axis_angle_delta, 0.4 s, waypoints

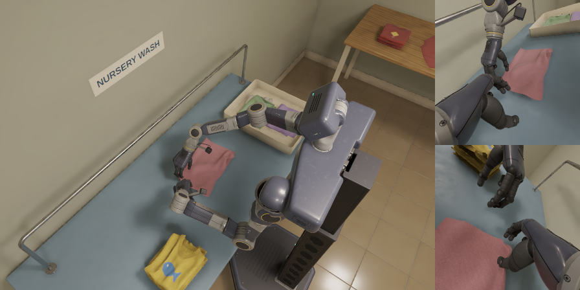R 579 74 864, 0 0 -100, 10 100 0, 47, tips 15 16 125, 23 78 126, 6 78 125, -10 41 66, -21 39 59. L 469 169 893, -10 -27 -96, -76 64 -10, 62, tips 15 -8 124, 24 -85 126, 6 -85 125, -10 -40 66, -21 -39 59. Base. Camera -16 730 2218, 32 -52 -79, -83 -55 3

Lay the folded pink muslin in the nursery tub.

right position: 1.2 -0.5 -2.3; rotation: -0.99 0.16 -0.01 0.7; gripper: 4.7; thumb: 0.0 0.0 0.0; index: 0.0 0.0 0.0; middle: 0.0 0.0 0.0; ring: 0.0 0.0 -0.1; little: 0.0 0.0 0.0
left position: 0.0 0.0 0.0; gripper: 6.2; thumb: 0.0 0.0 0.0; index: 0.0 0.0 0.0; middle: 0.0 0.0 0.0; little: -0.1 0.0 0.0
base: 0.0 0.0 0.0
